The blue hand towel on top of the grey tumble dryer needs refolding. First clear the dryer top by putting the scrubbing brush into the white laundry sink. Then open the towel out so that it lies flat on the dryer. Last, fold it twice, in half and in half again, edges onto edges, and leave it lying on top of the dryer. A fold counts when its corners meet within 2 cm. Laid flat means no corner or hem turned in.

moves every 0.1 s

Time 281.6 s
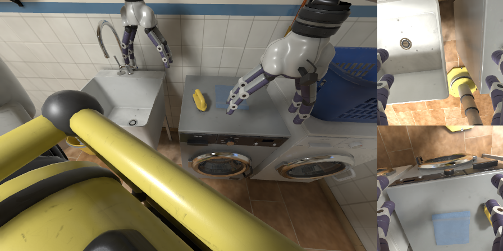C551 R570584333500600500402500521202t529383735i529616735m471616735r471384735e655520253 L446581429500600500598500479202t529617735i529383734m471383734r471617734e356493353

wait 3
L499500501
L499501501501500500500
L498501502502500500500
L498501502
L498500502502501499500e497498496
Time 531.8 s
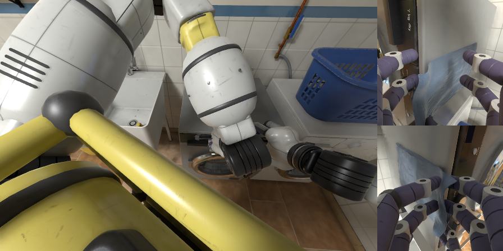C551 R580630335491564576508577436001t529492732i529518732m471512735r471486735e689567210 L538627346503564576500424564089t529558734i529443735m471443735r471557735e484503361

L499498494
L499498491
L499498490
L499498491
L499499493
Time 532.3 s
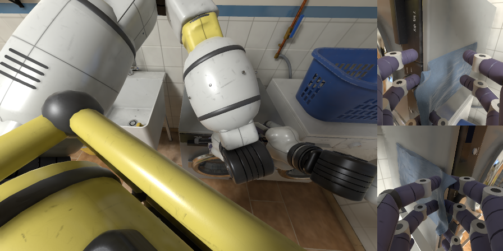C551 R580630335491564576508577436001t529492732i529518732m471512735r471486735e689567210 L537626341503564576500424564089t529558734i529443735m471443735r471557735e486503359

hold
L500500499
hold
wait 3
R500499500 L500501496
R500498500 L501502491
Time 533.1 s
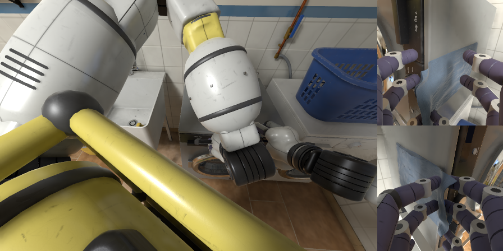C551 R580630335491564576508577436001t529492732i529518732m471512735r471486735e689567210 L537626340503565576500424565089t529558734i529443735m471443735r471557735e487503358

R500496500 L502503488499501499500
R500495500 L504505487498501498500
R500494500 L508507490498502498500
R501495500 L513508495
R501495501 L515509499499501499500e506504499
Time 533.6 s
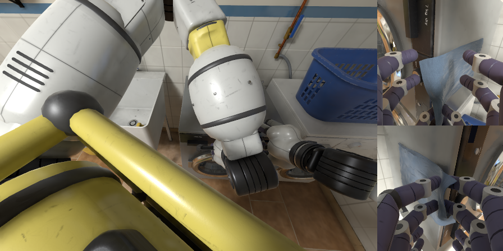C551 R581627335491564576508577436001t529492732i529518732m471512735r471486735e689566210 L541629334506566575499425566089t529558734i529443735m471443735r471557735e492506356

R500495501 L515508500498501498500
R499494501 L515508499498502497500
R500495501 L514508499498502497500
R501496501 L512507500
R500497500 L509505500499502499500
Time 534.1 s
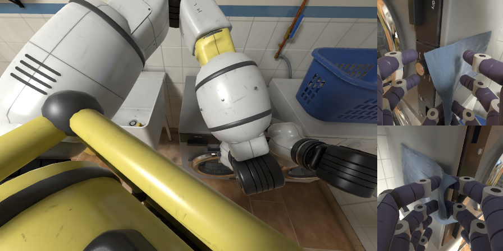C551 R581625336491564576508577436001t529492732i529518732m471512735r471486735e689564210 L548634334509567573498427568089t529558734i529443735m471443735r471557735e494509356

L505503499
R500499500
L500500500
hold
hold
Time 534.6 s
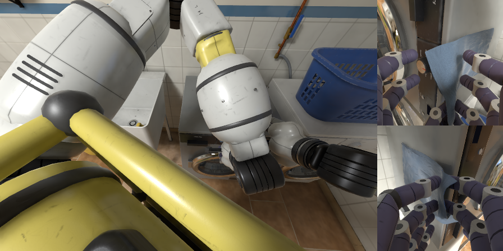C551 R581624336491564576508577436001t529492732i529518732m471512735r471486735e689564210 L550635334510568573499427568089t529558734i529443735m471443735r471557735e494509357

Li500485501
hold
Li500485500
Li500485499
Li500485499
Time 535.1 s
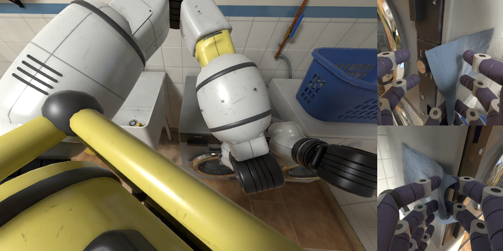C551 R581625336491564576508577436001t529492732i529518732m471512735r471486735e689564210 L550635334510568573499427568107t529558734i529425735m471443735r471557735e494509357

Li500488499
Li500491500
Li500494500
Li500495501
Li500495500
Li500495500
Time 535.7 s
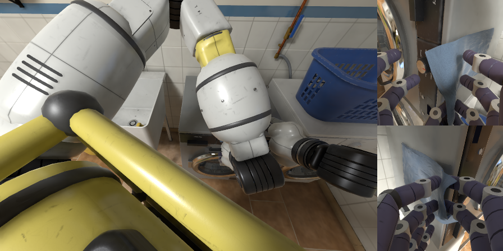C551 R581625336491564576508577436001t529492732i529518732m471512735r471486735e689564210 L550635334510568573499427568125t529558734i529407735m471443735r471557735e494509357

Li500495500
L500500501i500495500
L502501503i500496500
L504502507500499499500i500496500
L505502510i500496500
L505501512i500496500
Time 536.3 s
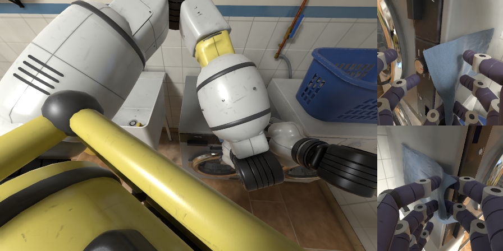C551 R581625336491564576508577436001t529492732i529518732m471512735r471486735e689564210 L551635337510568573497427568131t529558734i529401735m471443735r471557735e493510358

L503500514i500496500
L502500515i500496500e489496507
L501500515i500496500e489496507
L501500514i500496500e489497507
L500499515i500496500e489498507
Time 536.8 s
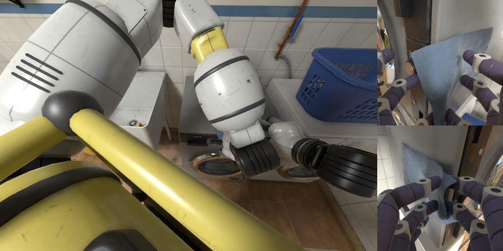C551 R581624336491564576508577436001t529492732i529518732m471512735r471486735e689564211 L552636344510568573497427568138t529558734i529394735m471443735r471557735e488509361

L500498514i500496500e489497507
L498495509i500496500e490495505
L496492503e491493503
R500501499 L494491500e493493501
R500502499 L493492499500500501500e495494500
